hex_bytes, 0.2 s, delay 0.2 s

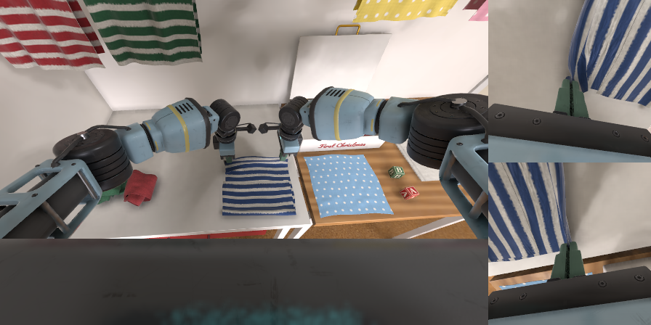R 143 563 421, 0 100 -1, -6 1 100, 3. L -56 566 414, 0 100 1, 7 1 -100, 2. Base. Head 0 55. Camera 737, 0 82 57, 100 0 0

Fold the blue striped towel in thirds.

80176B7627C47FF800F717F688778284280C805F79800800800800800
